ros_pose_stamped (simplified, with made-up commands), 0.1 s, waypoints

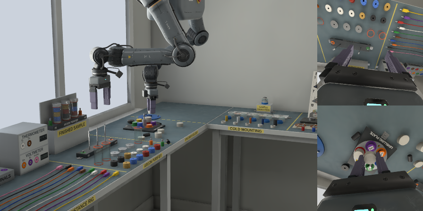R 254 -262 98, 0 0 -100, -69 73 0, 34. L 200 350 247, 0 0 -100, 0 100 0, 94. Base. Camera -930 2206 662, 41 -89 -19, -91 -42 -1
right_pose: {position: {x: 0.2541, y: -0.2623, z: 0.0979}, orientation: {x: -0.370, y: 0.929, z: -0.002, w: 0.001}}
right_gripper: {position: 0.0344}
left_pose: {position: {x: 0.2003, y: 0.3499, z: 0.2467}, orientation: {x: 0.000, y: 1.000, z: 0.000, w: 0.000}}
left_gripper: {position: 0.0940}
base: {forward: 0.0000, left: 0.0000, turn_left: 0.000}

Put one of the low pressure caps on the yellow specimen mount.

right_pose: {position: {x: 0.3115, y: -0.2644, z: 0.1125}, orientation: {x: -0.416, y: 0.909, z: -0.002, w: 0.001}}
right_gripper: {position: 0.0245}
left_pose: {position: {x: 0.2004, y: 0.3499, z: 0.2467}, orientation: {x: 0.000, y: 1.000, z: 0.000, w: 0.000}}
base: {forward: -0.0004, left: -0.0003, turn_left: 0.000}
